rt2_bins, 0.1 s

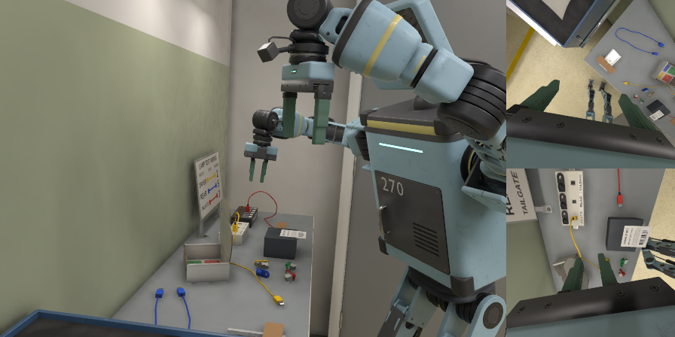R 351 -473 265, 10 0 -99, -96 25 -10, 28. L 538 234 486, 0 0 -100, 0 -100 0, 110. Base. Camera 876 906 542, -34 -93 -16, -94 34 5

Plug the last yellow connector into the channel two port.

0 132 150 129 145 126 135 191 128 128 128 128 128 128 0 128 128 128
